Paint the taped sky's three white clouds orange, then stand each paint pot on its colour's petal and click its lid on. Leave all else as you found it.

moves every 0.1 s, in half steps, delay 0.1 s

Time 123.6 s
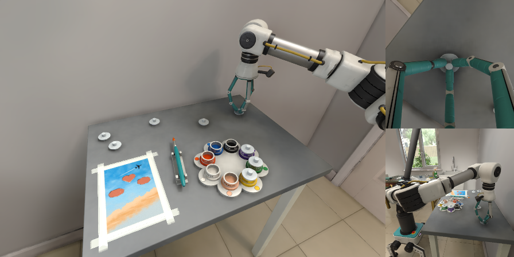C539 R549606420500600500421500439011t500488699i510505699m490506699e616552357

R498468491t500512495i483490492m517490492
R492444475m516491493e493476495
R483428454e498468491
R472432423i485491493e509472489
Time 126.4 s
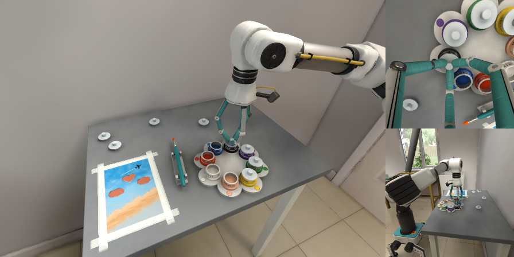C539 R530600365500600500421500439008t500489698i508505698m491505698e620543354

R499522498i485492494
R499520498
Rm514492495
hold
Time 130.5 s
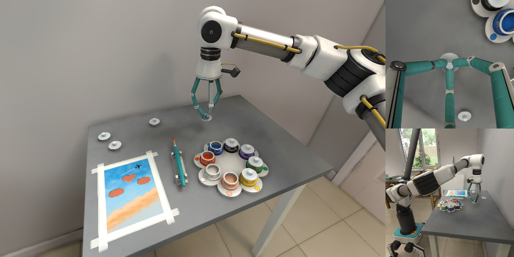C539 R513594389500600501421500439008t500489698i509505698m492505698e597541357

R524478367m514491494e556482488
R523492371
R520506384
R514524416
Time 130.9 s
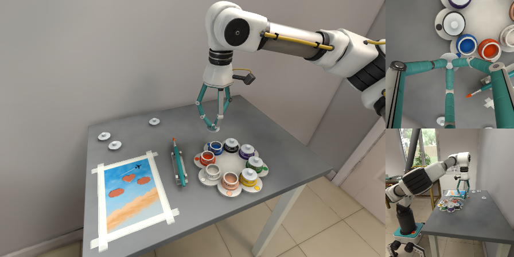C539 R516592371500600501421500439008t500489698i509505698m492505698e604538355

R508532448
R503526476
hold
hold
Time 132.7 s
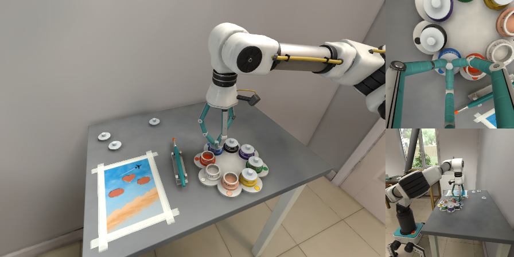C539 R518601362499600501421500438008t500489698i509505697m492504698e608541356

R499504498t500503499i496498499m504498499
R500500497t500499500i501500500m499500500
R500494497t500499500i501500500m499501500
R500478497t500498500i501501500m498501500
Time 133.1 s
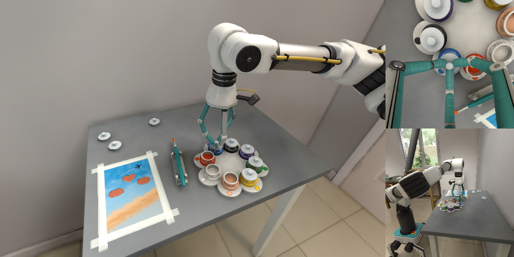C539 R518601362500600500421500438011t500487698i510506698m491505698e608541356

R500460497t500498500i502501500m498501500
R500444497t500494500i505503500m494503500
R499442496t500490501i510506501m490506501
R499458496t500491501m490506501
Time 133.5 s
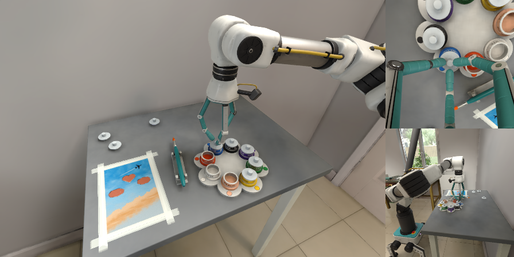C539 R518596362500600500421500438017t500484698i513507698m488507698e608539355

Rt500494501i506504501
Rm497502501
Ri502501501
R499498498
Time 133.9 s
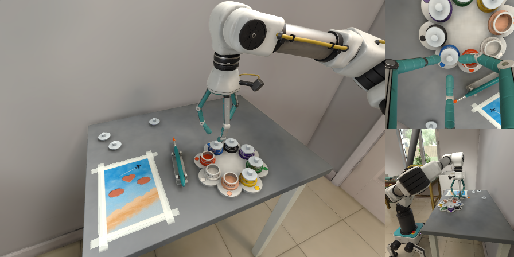C539 R518591362500600500421500438038t500475699i522513699m478513699e607537355

hold
B500504500
B500513500
B500526500
B500539500
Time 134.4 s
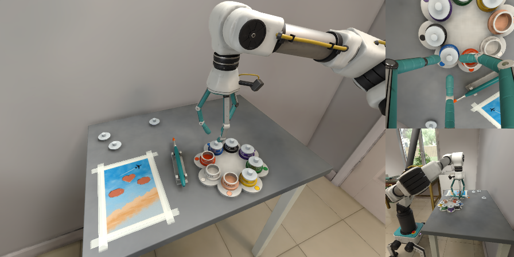C539 R517591362499600500421499438039t500475699i523513700m478513699e605537354

B499550500
B499558500
B499562500
B500563500
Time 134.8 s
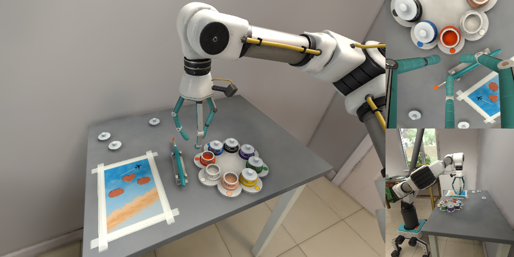C539 R497591353500600500421500438039t500475699i523513700m478513699e585537346

B500561500
B500556500
B499549501
B499540501
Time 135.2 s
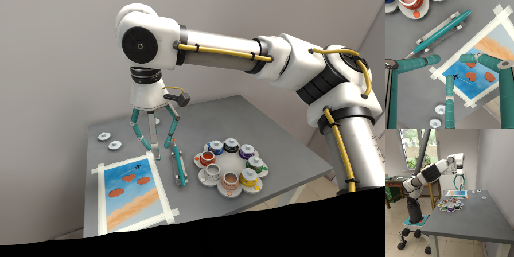C539 R472591343500600500421500438039t500475699i523513700m478513699e562537336

B500528500
B500514500
hold
hold
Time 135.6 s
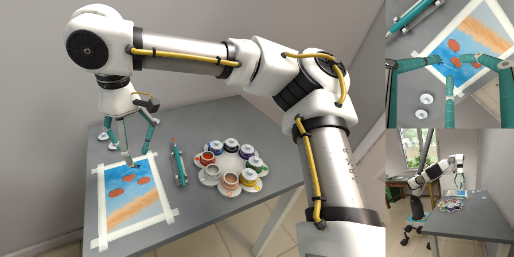C539 R460591338500600500421501438039t500475699i523513700m478513699e552538331

hold
hold
hold
hold
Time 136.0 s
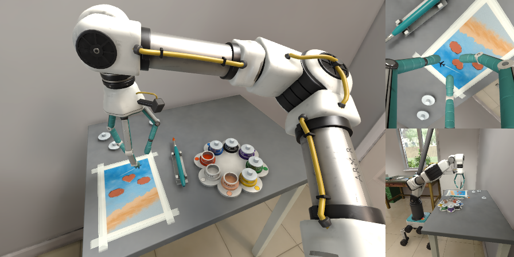C539 R462591339500600500421500438039t500475699i523513700m478513699e552538331

hold
hold
hold
R499494498
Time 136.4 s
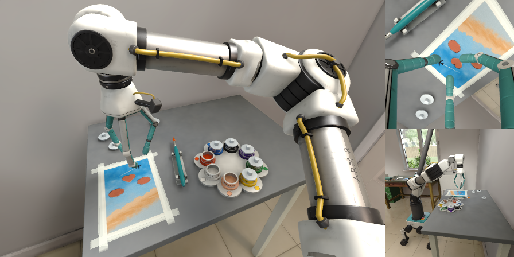C539 R461591338500600500421500438039t500475699i523513700m478513699e551537331

R500480500
R499462508
R499446535e486480493
R498440568500502500500e482466489
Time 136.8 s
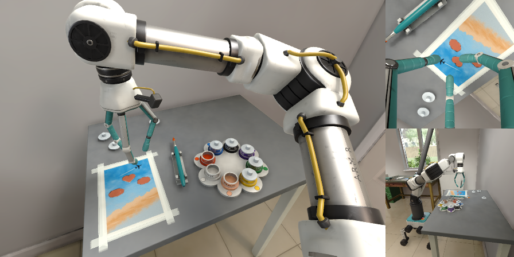C539 R461586341500600500421500438039t500475699i523513700m478513699e550536331

R500458603500504500500e476474494
R502478626500504500500e467496502
R504498641502506499500e455518513
R503508646502506499500e447524515
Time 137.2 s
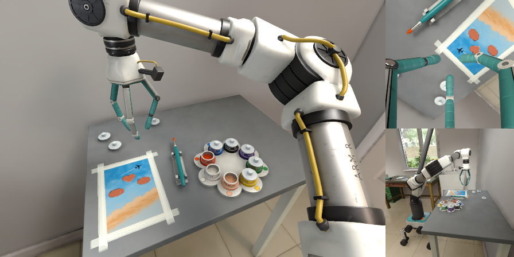C539 R461582360500600499420499440039t500475699i523513700m478513699e545533330

R503510643503506500500e437526516
R502514642503506500500e423524512
R501528640503506500500
R501542632503506500500
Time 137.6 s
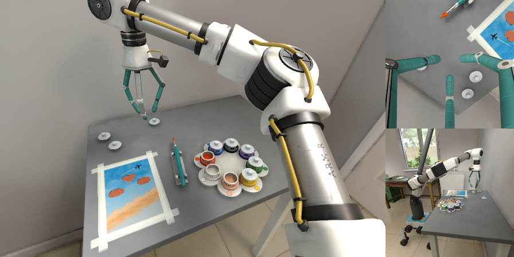C539 R462584385500600498418499443039t500475699i523513700m478513699e533537332

R500566609504506499500
R500588585
R500586551
R501568526e488538511
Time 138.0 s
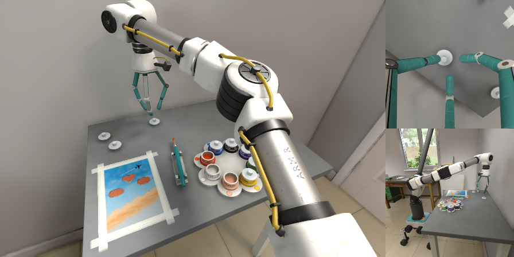C539 R462597401500600499416500445039t500475699i523513700m478513699e522545334

R501540507
hold
hold
hold
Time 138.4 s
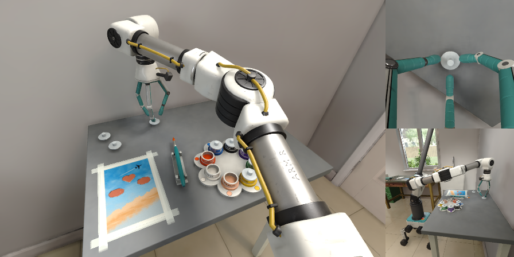C539 R462602403500600500416500445039t500475699i523513700m478513699e523547334

hold
hold
hold
R500498494
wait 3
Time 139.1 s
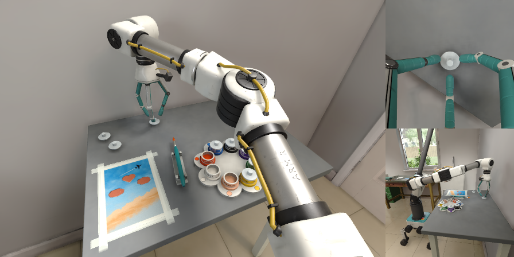C539 R462603402500600500417500445039t500475699i523513700m478513699e524547335

R499512496t500502501i497498500m502499500
R499524496t500507501i492496500m507496500
R499524496498502501500t500511500i489494500m510494500
Rt500513500i489494500m510494500
R499502496t500503499i497498499m503498499
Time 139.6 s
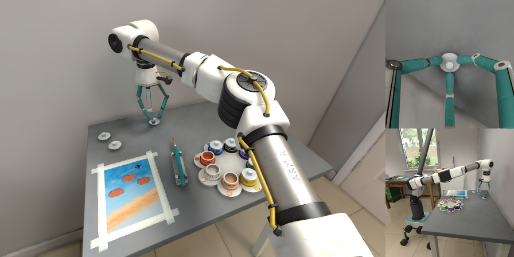C539 R462606402500600500416500445024t500481700i516509700m484510700e525548335

Rt500507498i492495497m508495497
Rt500503500i497498500m504498500
R500496497t500505499i495497499m505497499
R500482494t500509497i489494496m510494496
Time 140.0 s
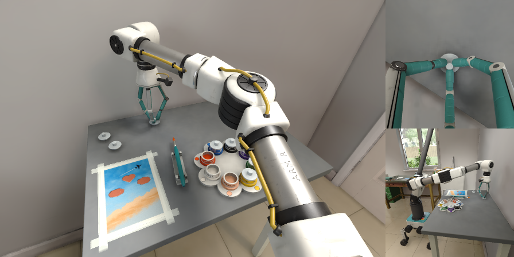C539 R462606402500600500416499446011t500488700i510506699m490506699e525549335

R503468492t500513494i483490492m516490492
R516442478
R532426461t500512496e542464493
R555432438t500511496
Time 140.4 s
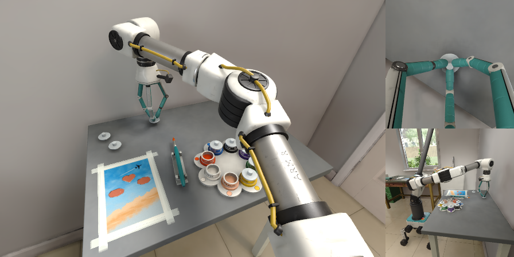C539 R462602401500600500416499446008t500490698i509505699m491506699e526547335

R573448420
R585468406
R590480400e637498483
R589484398e629502477
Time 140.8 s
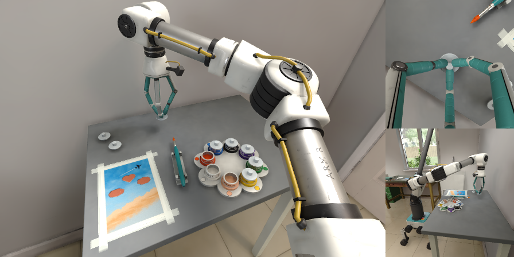C539 R475593388499600500416500446008t500490698i509505699m491505698e551542333

R590488397e621502471
R589488398e614506466
R590488400e609512463
R590488400e605514459
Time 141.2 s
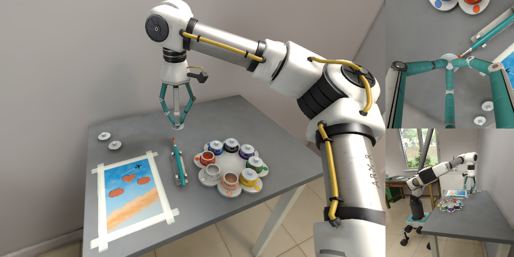C539 R491591372499600501416500446008t500490698i509505699m491505698e572542327

R589492401e601516457
R581506407e592522456
R570524420e582530460
R548536445
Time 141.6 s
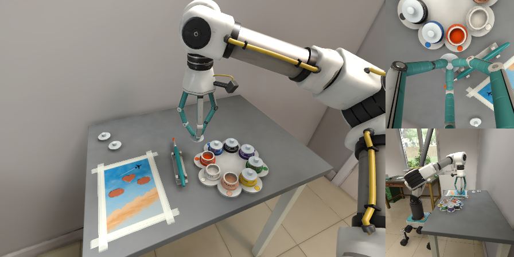C539 R504590358499600501416500446008t500490698i509505699m491505698e585543321

R526540466
R508528485i483492493m516491493
hold
R500502497
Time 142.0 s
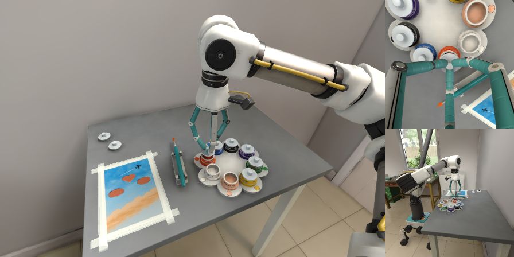C539 R510597351499600500416499446008t500490698i509505699m491506698e593548317

hold
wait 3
R499496498
R497496500
hold
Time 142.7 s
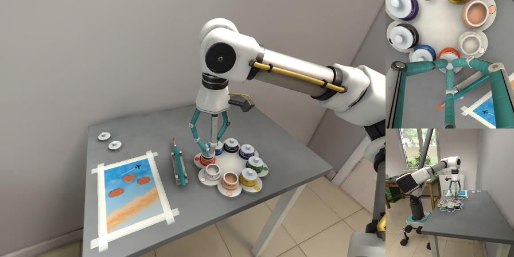C539 R510597351499600500416499446008t500490698i509505699m491506698e593548317

hold
hold
R500502497
R500506497502498499500
R500510497
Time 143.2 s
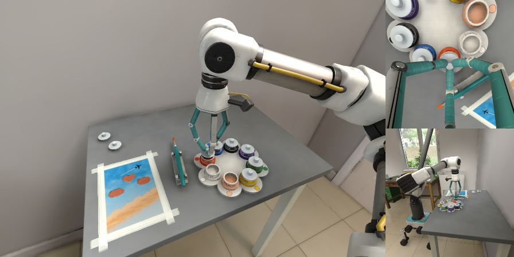C539 R510598351500600500416500446008t500490698i508505699m491506698e593548317

R500512497
R500516497
R499518496
R497520497
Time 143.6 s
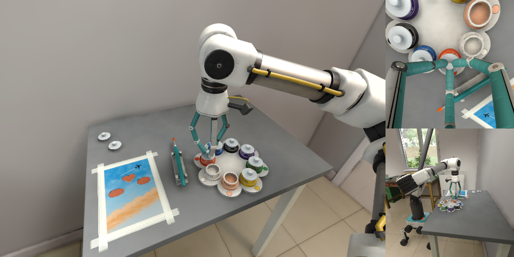C539 R511600351500600500416500445008t500490698i508505699m491506698e593549317

R497522497
hold
R499520498
Rt500512496i485491494m515492494
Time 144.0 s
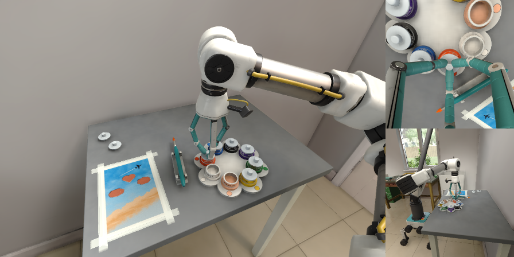C539 R510601351500600501416500445008t500489698i508505698m491505698e593550317

hold
hold
R499508498t500506499i492496498m508496498
R499502498t500499500i500500501m500500501
R499500498i501500500m499500500
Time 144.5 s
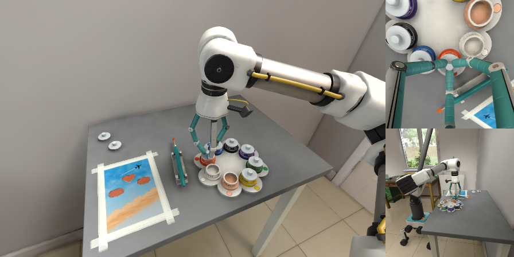C539 R510601351500600501416500445009t500489698i509505698m490505698e593550318

R500496497t500498500i501501500m499501500
R497482497t500498500i502501500m498501500
R493464498t500497500i502501500m498501500
R471442504t500491501i509505501m492505501e471466512
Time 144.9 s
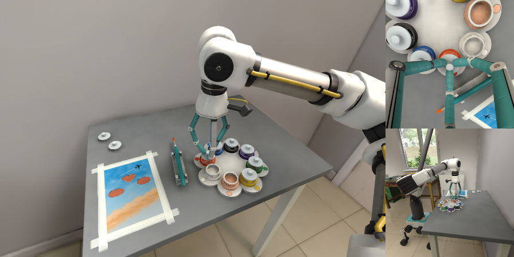C539 R510600351500600500416500445014t500486698i511506698m488507698e593549318

R447430512t500490501i510506501m491506501
R415442524t500491501i509505501m492505501
R393464533
R377488539i502501500
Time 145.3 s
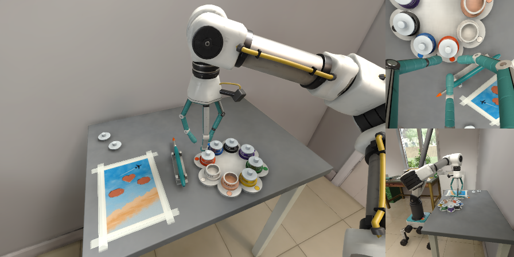C539 R501590354500600500417500445035t500476699i521512699m479512699e581542323

R373498540e382480545
R370502540t500499500i501501500m499500500e378486540
R370504540e377486533
R370506540
